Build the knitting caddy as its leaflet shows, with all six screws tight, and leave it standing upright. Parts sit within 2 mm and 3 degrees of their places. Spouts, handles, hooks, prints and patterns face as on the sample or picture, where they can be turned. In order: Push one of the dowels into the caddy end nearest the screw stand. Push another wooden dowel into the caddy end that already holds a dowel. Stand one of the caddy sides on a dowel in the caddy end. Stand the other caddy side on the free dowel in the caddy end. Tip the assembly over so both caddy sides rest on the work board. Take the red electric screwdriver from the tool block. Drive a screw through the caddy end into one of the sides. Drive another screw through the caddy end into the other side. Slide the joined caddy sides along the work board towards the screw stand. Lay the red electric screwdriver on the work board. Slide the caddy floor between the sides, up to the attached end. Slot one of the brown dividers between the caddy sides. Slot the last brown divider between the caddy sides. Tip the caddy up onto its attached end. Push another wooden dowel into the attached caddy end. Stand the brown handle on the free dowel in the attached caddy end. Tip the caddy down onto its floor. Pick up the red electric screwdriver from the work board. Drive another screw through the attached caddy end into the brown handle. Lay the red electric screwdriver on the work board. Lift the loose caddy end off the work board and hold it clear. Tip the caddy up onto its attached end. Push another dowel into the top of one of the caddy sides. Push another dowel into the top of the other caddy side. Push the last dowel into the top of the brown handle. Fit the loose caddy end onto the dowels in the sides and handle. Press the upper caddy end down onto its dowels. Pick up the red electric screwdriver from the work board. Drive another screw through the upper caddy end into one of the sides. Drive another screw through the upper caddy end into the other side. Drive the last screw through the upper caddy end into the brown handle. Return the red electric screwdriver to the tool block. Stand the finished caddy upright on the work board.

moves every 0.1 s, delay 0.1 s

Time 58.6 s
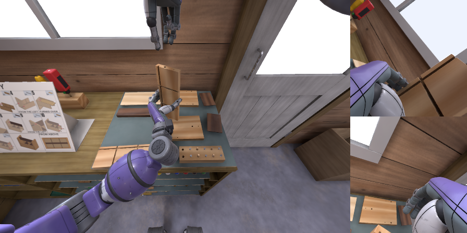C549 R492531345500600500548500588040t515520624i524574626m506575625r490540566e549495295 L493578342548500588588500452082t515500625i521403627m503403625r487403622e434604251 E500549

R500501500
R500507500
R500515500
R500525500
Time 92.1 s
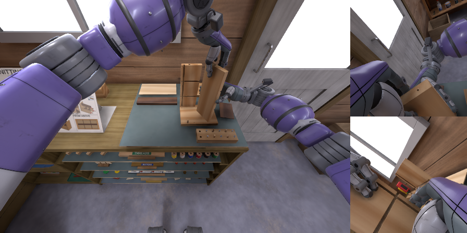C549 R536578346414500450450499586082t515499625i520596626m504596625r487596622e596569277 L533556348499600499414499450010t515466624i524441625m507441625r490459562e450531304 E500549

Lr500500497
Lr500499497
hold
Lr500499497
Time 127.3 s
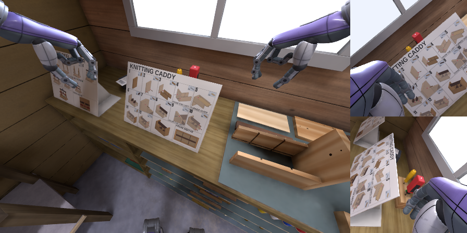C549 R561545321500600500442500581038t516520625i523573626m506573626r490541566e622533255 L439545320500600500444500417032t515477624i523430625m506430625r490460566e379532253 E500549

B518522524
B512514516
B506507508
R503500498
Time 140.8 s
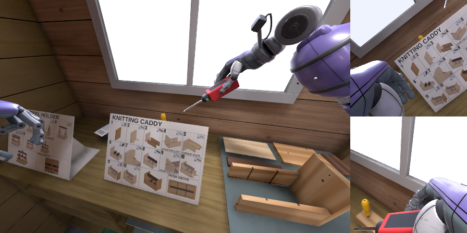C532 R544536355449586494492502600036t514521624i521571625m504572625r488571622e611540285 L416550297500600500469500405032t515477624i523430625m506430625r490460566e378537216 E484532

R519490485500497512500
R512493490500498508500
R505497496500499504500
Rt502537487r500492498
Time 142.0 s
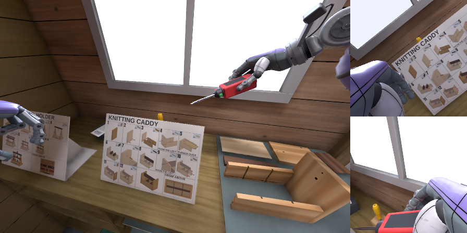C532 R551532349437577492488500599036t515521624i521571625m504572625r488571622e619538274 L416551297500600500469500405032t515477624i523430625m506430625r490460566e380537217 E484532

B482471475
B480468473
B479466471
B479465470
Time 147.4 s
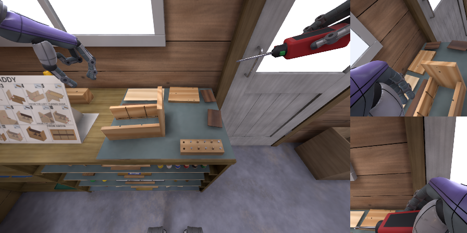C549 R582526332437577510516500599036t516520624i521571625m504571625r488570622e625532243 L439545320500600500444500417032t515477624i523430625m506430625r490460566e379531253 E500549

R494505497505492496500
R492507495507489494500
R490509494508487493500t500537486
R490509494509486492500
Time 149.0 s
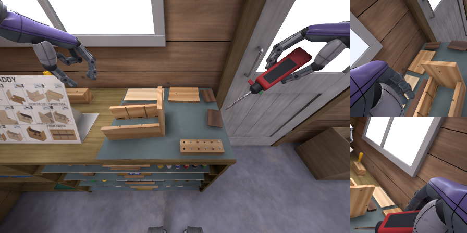C549 R566543323466593514438467571036t515520624i521571625m504571625r488570622e626532237 L439545320500600500444500417032t515477624i523430625m506430625r490460566e379531253 E500549

R489510494509486492500
R490509494509486492500
R489510493508485492500
R490510493508486492500
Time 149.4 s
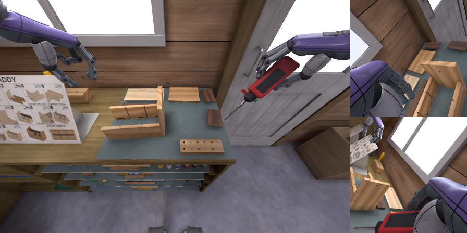C549 R562547320474594520421467551036t515520624i521571625m504571625r488570622e626534239 L439545320500600500444500417032t515477624i523430625m506430625r490460566e379531253 E500549

R490510493509486492500
R490509493509486492500
R489510493508486492500
R489510493508486493500
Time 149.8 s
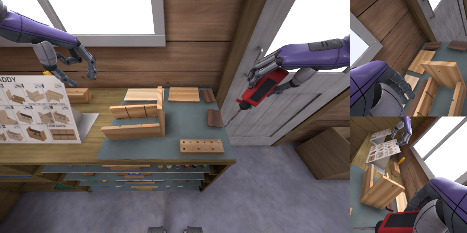C549 R558552318480594528408472529036t515520624i521571625m504571625r488570622e626535240 L439545320500600500444500417032t515477624i523430625m506430625r490460566e379531253 E500549

R490510493508486493500
R490509493508486492500
R490510493509486492500t502537487
R490510493509486492500
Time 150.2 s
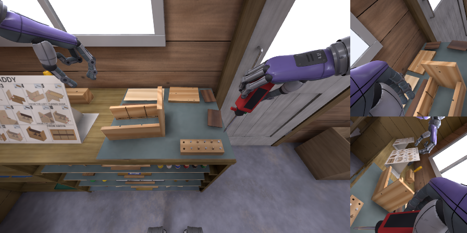C549 R554556315484592536402481506036t515520624i521571625m504571625r488570622e625537242 L439545320500600500444500417032t515477624i523430625m506430625r490460566e379531253 E500549

R490510493508486492500e500502504
R490510493508486493500
R491511494508488493500
R492514494507490494500
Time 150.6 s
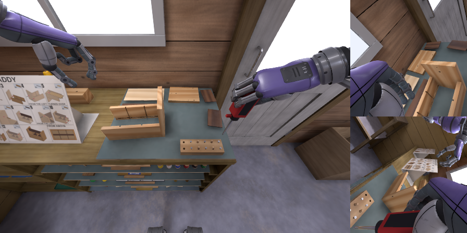C549 R549561312486589544402493483036t516520624i521571625m504571625r488570622e625539245 L439545320500600500444500417032t515477624i523430625m506430625r490460566e379531253 E500549

R495517496504492496500
R497519498502495498500
R499516499501498499500
R500511499
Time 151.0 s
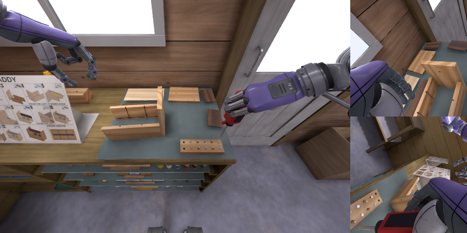C549 R547569311486587548404499473036t516520624i521571625m504571625r488570622e625540244 L439545320500600500444500417032t515477624i523430625m506430625r490460566e379531253 E500549

R500505499
hold
hold
R500499500
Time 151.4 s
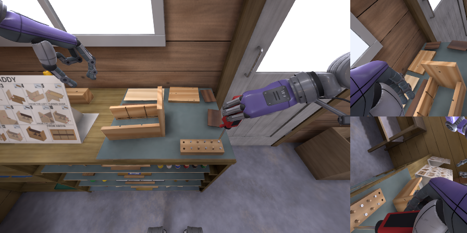C549 R547571311486587548404500473036t516520624i521571625m504571625r488570622e625540244 L439545320500600500444500417032t515477624i523430625m506430625r490460566e379531253 E500549

hold
R500502500501499499500
R500505500501497498500
R500506500500496497500
R500505500500497498500
R500502500500498499500
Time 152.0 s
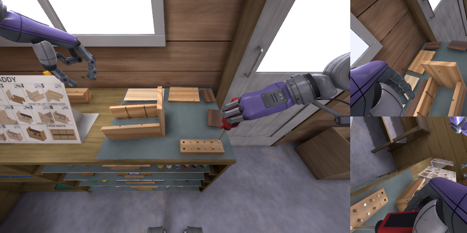C549 R547573311487587548405503469036t516520624i521571625m504571625r488570622e624542245 L439545320500600500444500417032t515477624i523430625m506430625r490460566e379531253 E500549

hold
hold
R500500500
R499501500
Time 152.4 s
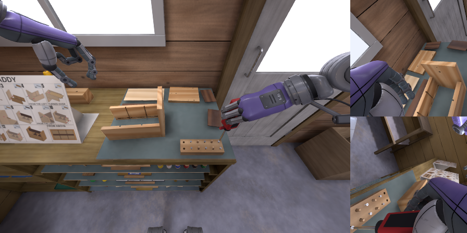C549 R547574311487587548405503468036t516520624i521571625m504571625r488570622e624542246 L439545320500600500444500417032t515477624i523430625m506430625r490460566e379531253 E500549

R499503500
R500504499
R500505499
R500504499
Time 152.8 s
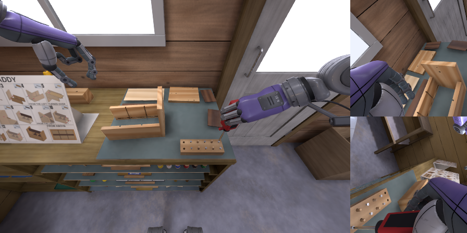C549 R547575311487587548405503468036t516520624i521571625m504571625r488570622e624542245 L439545320500600500444500417032t515477624i523430625m506430625r490460566e379531253 E500549

R500504500
hold
R500498500
R500492500
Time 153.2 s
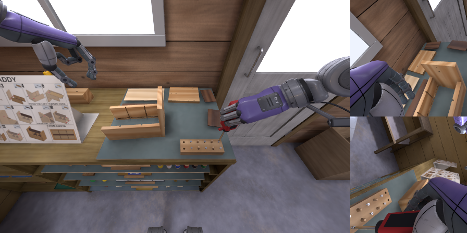C549 R547575311487587548405503468036t516520624i521571625m504571625r488570622e624542245 L439545320500600500444500417032t515477624i523430625m506430625r490460566e379531253 E500549

R500485500
R500480500
R500479500
R500482500
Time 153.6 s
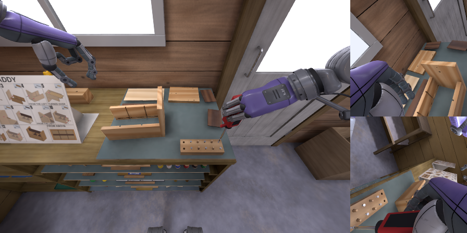C549 R547568311487587548405503468036t516520624i521571625m504571625r488570622e624542247 L439545320500600500444500417032t515477624i523430625m506430625r490460566e379531253 E500549

R500486500
R500490500
hold
hold
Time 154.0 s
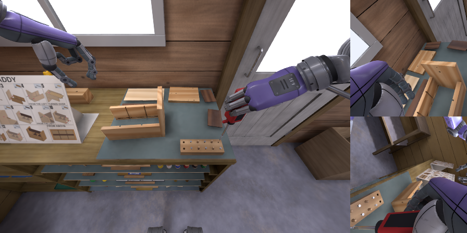C549 R547564311487587548405503468036t516520624i521571625m504571625r488570622e624541248 L439545320500600500444500417032t515477624i523430625m506430625r490460566e379531253 E500549

hold
Lt514518500i498507501m498508502r500502494
Lt513524501i498515496m498514494
Lt512524500i499515496m499514494r500502494
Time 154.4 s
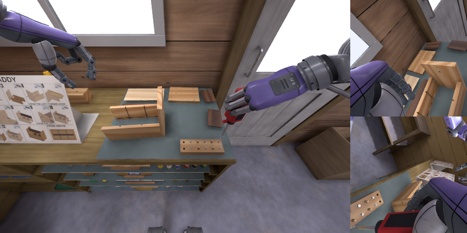C549 R547564311487587548405503468036t516520624i521571625m504571625r488570622e624541248 L439545320500600500444500417039t525490625i522436625m504437626r490461562e379531253 E500549

Lt512518498i499515495m501514493r500501497
Lt513515495i499514493m501513492
Lt514511496i498513493m500512492
Lt515506495i498513492m500512491
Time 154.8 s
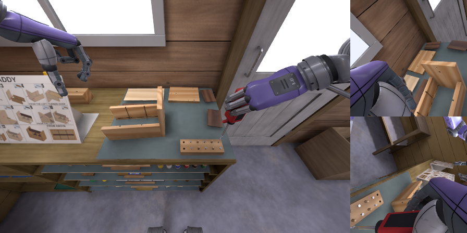C549 R547564311487587548405503468036t516520624i521571625m504571625r488570622e624541248 L439545320500600500444500417042t539511622i521456617m505454614r490462559e379531253 E500549

Lt513502496i499511492m500511490
Lt515500495i499508493m501510490
Lt515499495i499504495m500509489
Lt513499495i500502496m500508489
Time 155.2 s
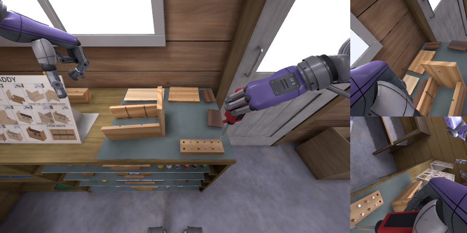C549 R547564311487587548405503468036t516520624i521571625m504571625r488570622e624541248 L439545320500600500444500417032t558513616i519467608m506467602r490462559e379531253 E500549

Lt512499495i500502496m500507489
L500501500t513498494i500502496m500505491
R500499501499502501500 L503504500501502499500t513498494i500502496m500502493
R500499502497504503500 L506510500501505498500t514497492i500501496m500500495
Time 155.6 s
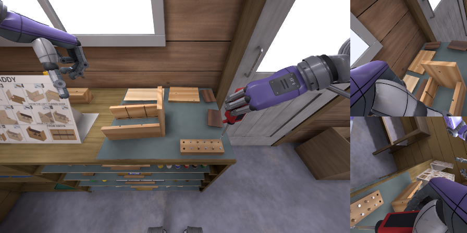C549 R547564311487587547405502469036t516520624i521571625m504571625r488570622e624541248 L439545320500600500443501418025t574512608i519469603m505474590r490462559e379532253 E500549

R500499504494506506500 L511518500502509496500t514496491i500501496m500499495
R501499506491508509500 L516526500503512495500t514496490i500501496m500499495
R501499507489509510500 L518530500503514494500t513496489i500501495m500499495
R501498507489510510500 L519532500504515493500t512496489m500499496
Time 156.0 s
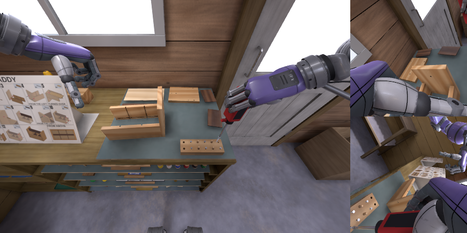C549 R547564313481591538403488480036t516520624i521571625m504571625r488570622e624542248 L446555320507600503430507429020t591507597i519470597m505473583r490462559e378535251 E500549

R501499508489511511500 L520533500504515493500t511496489i500500496m500499496
R501499507489511511500 L520532500504515493500t509496491i500500496m500498496
R502499507489511511500 L521533500504516493500t509495490i500500496m500498496
R502499508489511510500 L520534500504516493500t509494488i500500496m500498496
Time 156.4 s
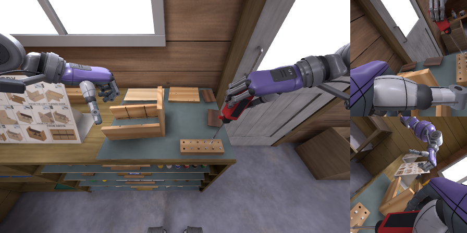C549 R547564316472592526404471500036t516520624i521571625m504571625r488570622e624543247 L455569320519598506417519448016t604502584i519471592m505471578r490462559e379541251 E500549

R501500508489510510500 L520534500504515493500t509494487i500500496m500498496
R501500507489510511500 L520533501504515493500t508494487i500500496m500498496e507517511
R501500507489511511500 L521534501504516493500t506495489i500500496m500498496
R502500507489511510500 L520533501504516494500t506495488i500499496m500498496
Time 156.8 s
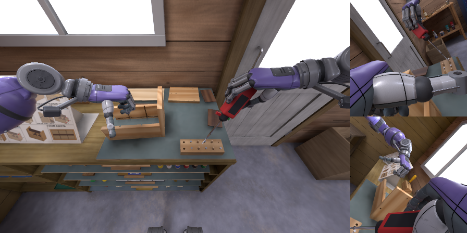C549 R547564319461591516412458521036t516520624i521571625m504571625r488570622e624544246 L464584321530595506410531469009t614494568i519471587m505468573r490462559e382549255 E500549

R501503507488510510500 L520534500504515494500t505494488i500499496m500497497
R501506507489510511500 L520534501503513494500t505494487i500499496m500497497
R501512507489511511500 L520535501503511495500t505493486i500499496m500497497
R502519507489511511500 L518534501502508497500t504493486i500499496m500497497
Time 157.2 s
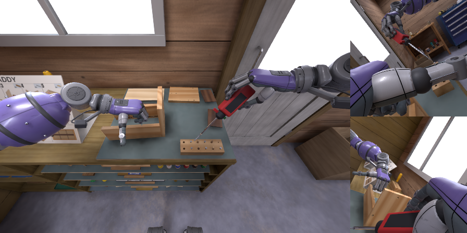C549 R547567322449585508424450542036t516520624i521571625m504571625r488570622e624545245 L473599321539592504409540489005t621487552i519469582m505464569r490462559e388560261 E500549

R502524506489510511500e500503496 L513526500t503494489i500499496m500497497
R502526506488510511500 L509518500501501500500i500499496m500497497
R502526507489511510500 L504508500i500499496m500497497
R501528506489511510500 L501503500t500500499i500498496
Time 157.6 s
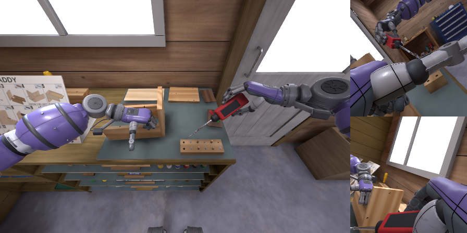C549 R548578325436577502440448561036t516520624i521571625m504571625r488570622e624548244 L478607321541591503409541493001t623481541i519468576m505460565r490462559e392566263 E500549

R501527506489511510500 Li500498496
R501528506488511511500e495520498 L500500500i500498497
R501527506489510511500e493526496 Li500498497
R502527506489510510500e492528495 Li501498497
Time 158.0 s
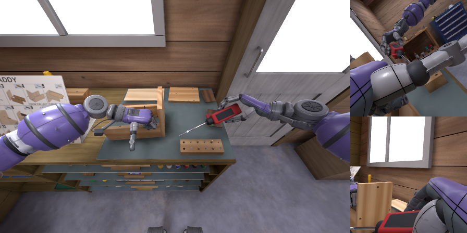C549 R548590327425566501459452578036t516520624i521571625m504571625r488570622e622557242 L478607321540591504409541493003t623481541i519465572m505459564r490462559e392566263 E500549

R502528506488511510500e490530493 Li501498497
R501528506489511511500e488531493 Li501498497
R499525505490510510500e488528493 Li500497497
R496524504490509509500e487525494 Li500497497
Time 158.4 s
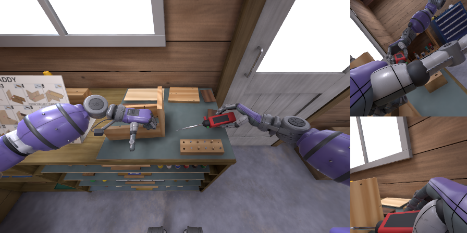C549 R548601330416554503479462590036t516520624i521571625m504571625r488570622e617569239 L478607321540591504409541493005t623481541i520463568m505459564r490462559e392566263 E500549

R491517503493507507500e488520496 Li500497497
R487510502496504504500e490516498 Li500497497
R486505500498502502500
R489500499
